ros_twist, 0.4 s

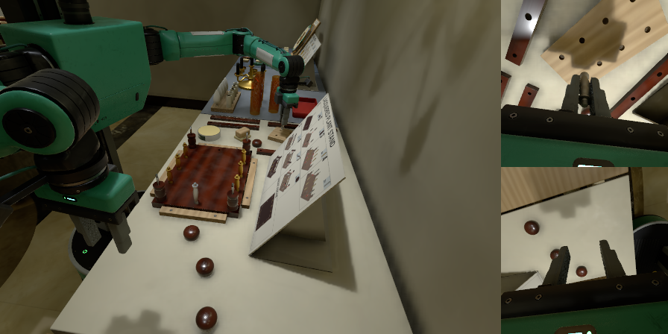R 567 -456 189, 0 0 -100, -99 -17 0, 43. L 641 308 82, 0 0 -100, 62 -79 1, 14. Base. Camera 844 -609 514, -28 76 -58, 93 37 5

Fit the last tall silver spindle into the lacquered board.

right_twist: {linear: {x: 0.000, y: 0.000, z: 0.000}, angular: {x: 0.00, y: 0.00, z: 0.00}}
right_gripper: {position: 0.043}
left_twist: {linear: {x: -0.136, y: -0.175, z: 0.005}, angular: {x: 0.00, y: 0.00, z: 0.00}}
left_gripper: {position: 0.000}
cmd_vel: {linear: {x: 0.000, y: 0.000}, angular: {z: 0.000}}
